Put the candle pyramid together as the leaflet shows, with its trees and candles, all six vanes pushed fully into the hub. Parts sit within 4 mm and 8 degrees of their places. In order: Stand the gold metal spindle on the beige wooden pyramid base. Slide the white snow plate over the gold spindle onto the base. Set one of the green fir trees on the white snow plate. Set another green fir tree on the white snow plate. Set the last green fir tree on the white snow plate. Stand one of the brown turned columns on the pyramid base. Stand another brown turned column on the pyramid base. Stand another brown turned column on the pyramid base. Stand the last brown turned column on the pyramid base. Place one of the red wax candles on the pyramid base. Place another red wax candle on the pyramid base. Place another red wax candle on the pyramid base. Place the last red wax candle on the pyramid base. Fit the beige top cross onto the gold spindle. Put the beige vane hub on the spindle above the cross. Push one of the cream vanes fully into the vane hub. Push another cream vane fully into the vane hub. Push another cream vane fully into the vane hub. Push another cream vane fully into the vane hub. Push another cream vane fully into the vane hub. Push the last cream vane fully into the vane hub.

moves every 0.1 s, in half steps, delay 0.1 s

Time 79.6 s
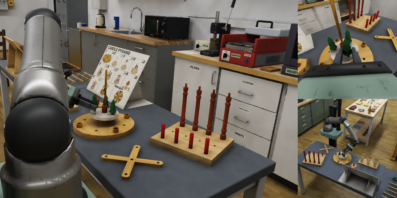C519 R453601519590541512513501401028e430517450

hold
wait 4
R502502500
R504506498
R504508498
R502508500
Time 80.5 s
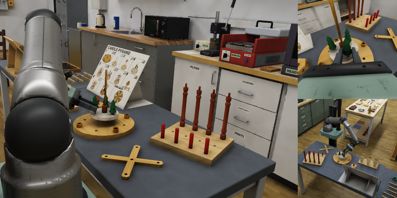C519 R453602519590542512513501401028e430518450

R500510500
R500512500
R500512500
R500512500
hold
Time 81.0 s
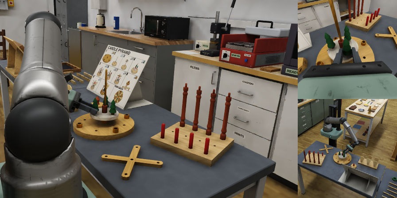C519 R453605519590542512513501401028e429519451

hold
hold
hold
hold
R500500500500500502514
hold
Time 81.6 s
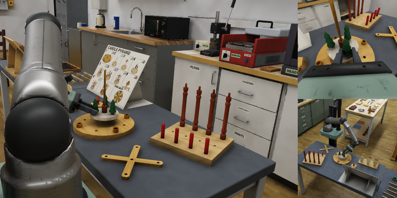C519 R453605519590542512513501401042e429520451

hold
hold
hold
hold
R480492497
R458480494
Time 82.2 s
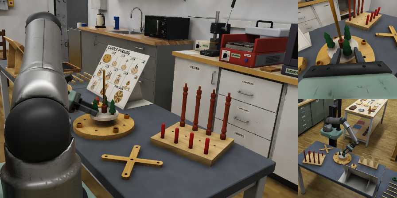C519 R453605519590542512513501401042e429519451

R439470489
R439462485e483484485
R467452474498500506500
R504444464499500514500
R544442462497500518500
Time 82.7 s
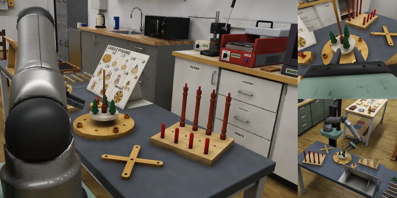C519 R441596515589544512513501401042e426514447

R570446466495502522500
R587452475495502524500
R593454481497500522500
R595460487497500522500
R596464493497500522500
